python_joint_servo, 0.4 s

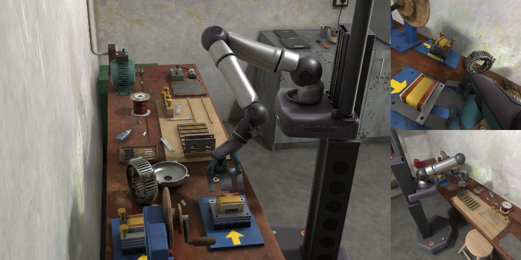R joints 9 74 65 130 43 -67 -49, 344 304 116, -5 23 -97, 98 21 0, 22, tips 18 21 107, 18 70 109, 7 45 63, -11 43 56, -22 42 51. Torso joints 737. Base. Camera 387 1650 994, 4 -89 -46, -100 -5 2
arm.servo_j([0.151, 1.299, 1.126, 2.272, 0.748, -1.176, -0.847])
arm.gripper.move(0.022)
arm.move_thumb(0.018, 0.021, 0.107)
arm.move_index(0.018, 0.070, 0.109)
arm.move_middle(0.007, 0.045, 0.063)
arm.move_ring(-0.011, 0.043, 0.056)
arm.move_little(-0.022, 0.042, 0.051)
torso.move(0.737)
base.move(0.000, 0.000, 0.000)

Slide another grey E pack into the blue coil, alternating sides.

arm.servo_j([0.130, 1.334, 1.081, 2.255, 0.694, -1.182, -0.819])
arm.gripper.move(0.006)
arm.move_thumb(0.019, 0.042, 0.099)
arm.move_index(0.021, 0.050, 0.098)
arm.move_ring(-0.011, 0.044, 0.056)
